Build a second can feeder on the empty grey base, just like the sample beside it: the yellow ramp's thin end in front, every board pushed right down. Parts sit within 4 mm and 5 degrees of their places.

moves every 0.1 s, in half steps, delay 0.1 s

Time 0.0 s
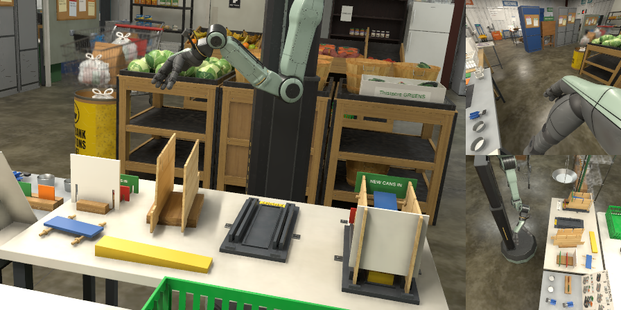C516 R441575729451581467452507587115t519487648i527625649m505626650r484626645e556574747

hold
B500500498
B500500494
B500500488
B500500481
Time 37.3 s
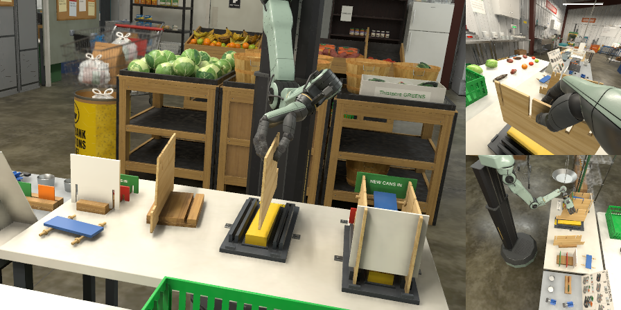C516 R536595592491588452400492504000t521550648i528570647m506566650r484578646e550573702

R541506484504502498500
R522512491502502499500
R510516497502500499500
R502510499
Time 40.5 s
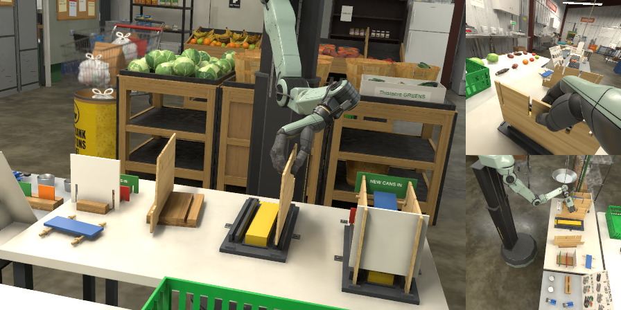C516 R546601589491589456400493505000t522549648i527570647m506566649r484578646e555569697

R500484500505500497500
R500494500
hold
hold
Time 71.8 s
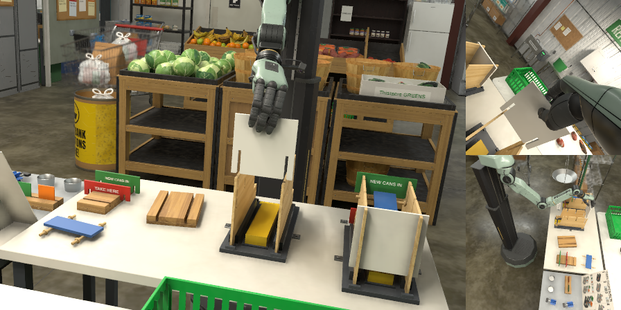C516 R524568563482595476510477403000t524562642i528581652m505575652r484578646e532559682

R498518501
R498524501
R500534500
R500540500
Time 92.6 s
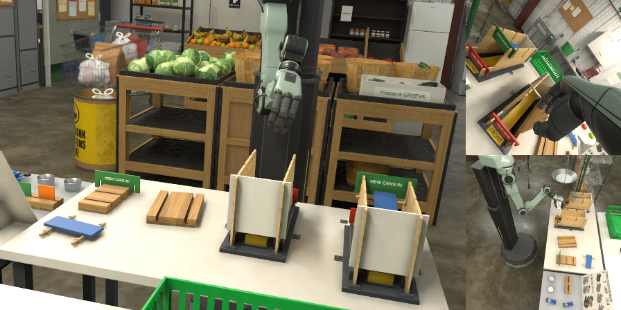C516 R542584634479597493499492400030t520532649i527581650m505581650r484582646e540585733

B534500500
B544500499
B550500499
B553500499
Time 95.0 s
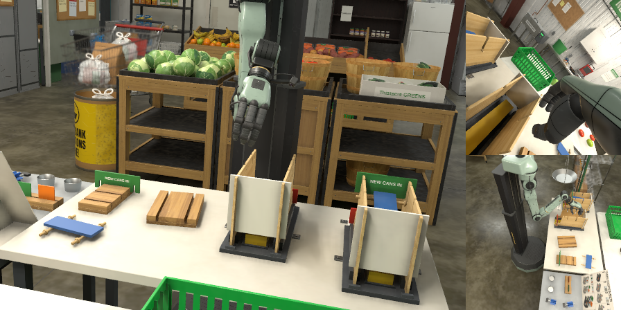C516 R516584594481597487492485401045t520524649i527588650m505589650r484589646e518586697

R439506504479522493500t500489500i500511500m500511500r500511500
R435506503476526492500t500489500i500511500m500511500r500511500
R434506502477526489500t500489500i500510500m500510500r500511500
R432506503479528490500t500489500i500510500m500511500r500511500
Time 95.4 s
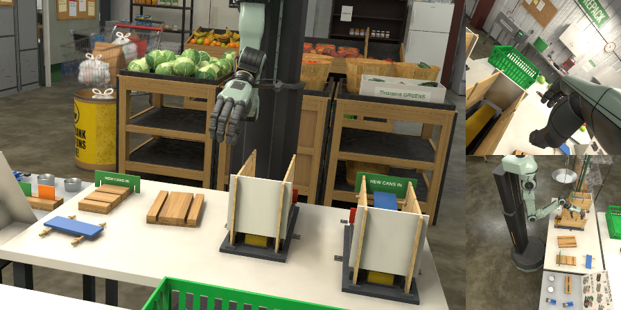C516 R502585594484595474474471408073t519510649i527603650m505603650r484603646e516587708

R430508499479530490500t500489500i500511500m500511500r500511500
R428508495479530490500t500489500i500511500m500511500r500510500
R428508495484530490500t500489499m500510500r500510500
R429508493487532491500t500490499i500506500m500510500r500510500
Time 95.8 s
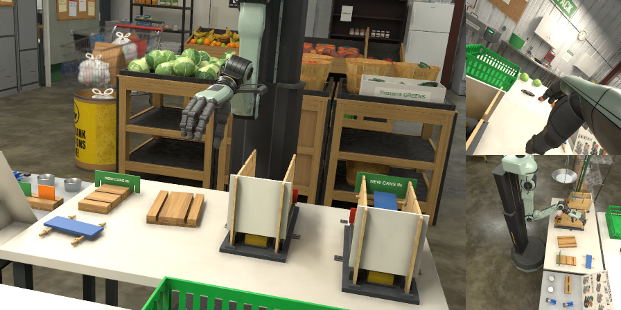C516 R486587593485592464452461421102t519496649i527617650m505617650r484617646e516587715

R428508489487534491500t500493499i500505500m500507500r500507499
R428506486488534490500i500506499
R430506486491534491500
R428506485493534490500
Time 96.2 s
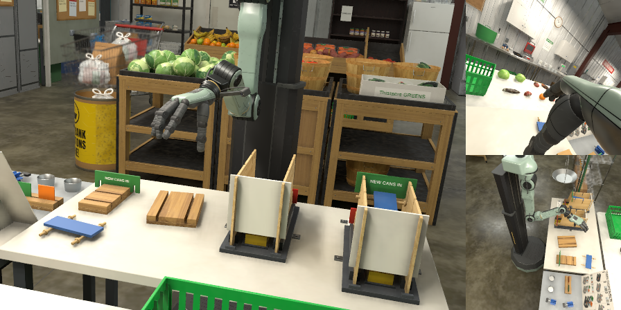C516 R471588591484590459431460440115t519487648i528624649m505625650r483626645e516587712

R428508482495534489500
R428506480496534488500
R428506480496536488500
R429506479499536489500
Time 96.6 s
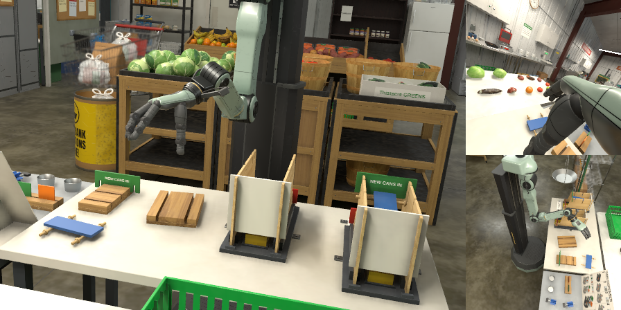C516 R454590587482590460414466462115t519487648i528626649m505625650r483626645e513586701

R428504478501534488500
R429504475503534487500
R429504475506532486500
R429504475508532485500
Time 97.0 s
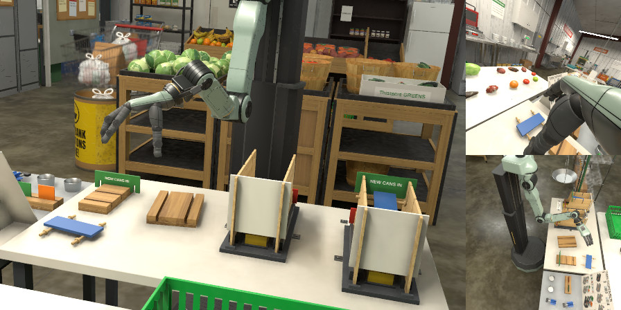C516 R438591582481592466404475485115t519487647i528626649m505625650r483626645e507583686

R431504474510532484500
R435502472513530485500
R435502472514528484500
R438502475515526486500
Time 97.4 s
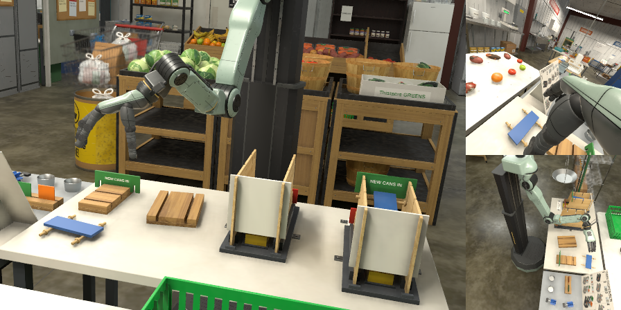C516 R423593577487596477401488507115t519487647i528626649m505625650r483626645e496575667

R441502476516526487500
R448500477516522487500
R454500478514520488500
R461500484513518491500
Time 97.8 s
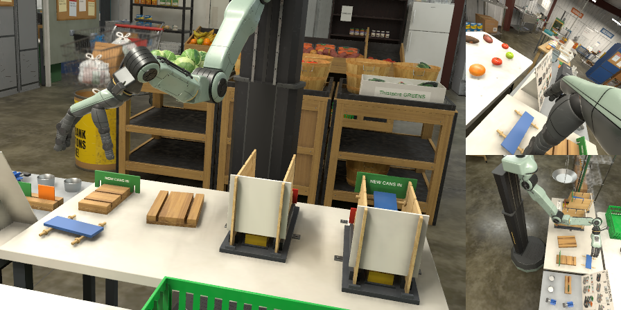C516 R411594572495599491403497525115t519487647i528626649m505625650r483626645e485560650

R468500485510514493500
R475500490509510496500
R483500493505506497500
R491500496502504499500
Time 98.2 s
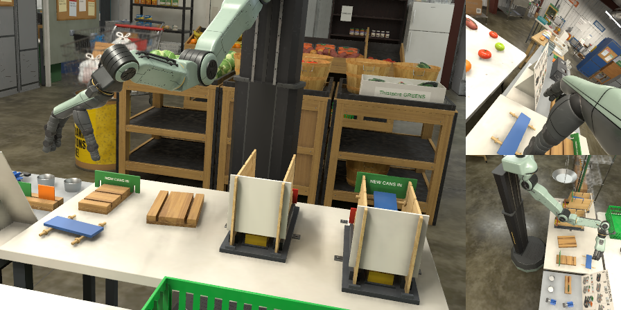C516 R405594569500600499406500534115t519487647i528626649m505625650r483626645e477546639

hold
hold
hold
hold
R500508500e500508500
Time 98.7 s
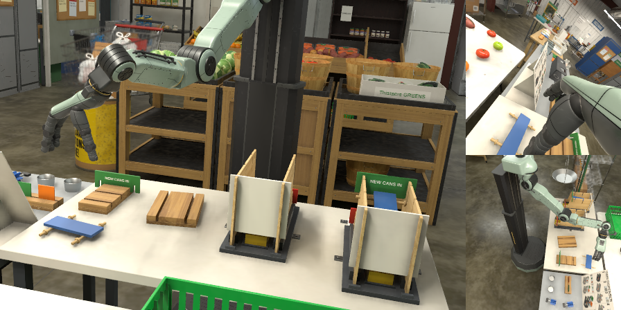C516 R404594569500600500407500536115t519487647i528626649m505625650r483626645e476543638

R500518500e500518500
R500530500e500530500
R500540500e500538500
R500548500e500540500
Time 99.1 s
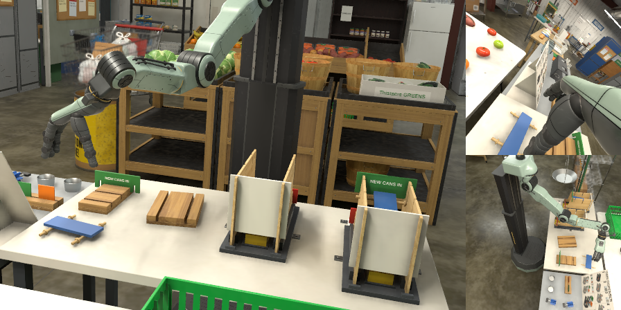C516 R404599569500600500406500535115t519487647i528626649m505625650r483626645e476547638

R500546500e500540500
R500540500e500540500
R500538500e500540500
R500540500e500540500
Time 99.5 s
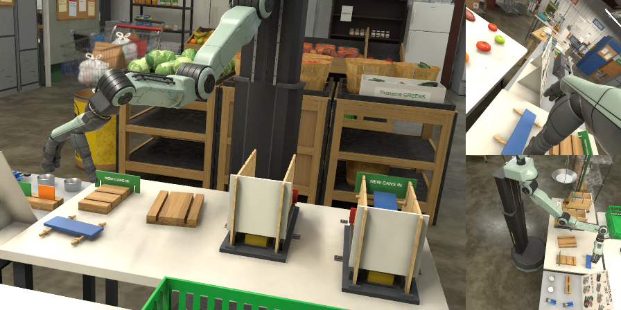C516 R404610569500600500406500535115t519487647i528626649m505625650r483626645e476556638

R500540500e500540500
R500538500e500540500
R500538500e500540500
R501538502e500540500
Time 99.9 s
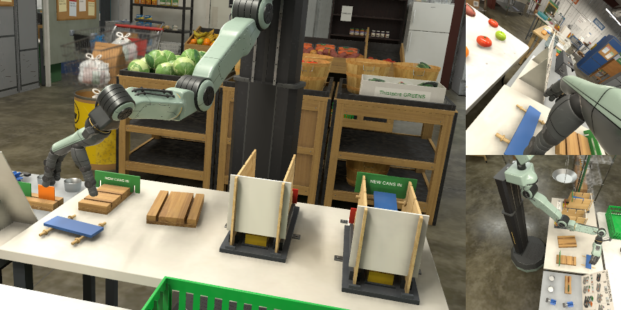C516 R404618569500600500406500535115t519487647i528626649m505625650r483626645e476565638

R501536502e500538500
R500536500e499536498
R500538500e499536498
R500536500e500536500
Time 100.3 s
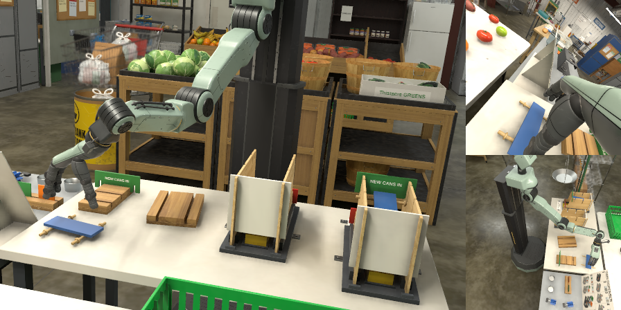C516 R404627569500600500407500535115t519487647i528626649m505625650r483626645e476574638

R500536500e500536500
R500534500e499536498
R500534500e499538498
R500532500e499538498
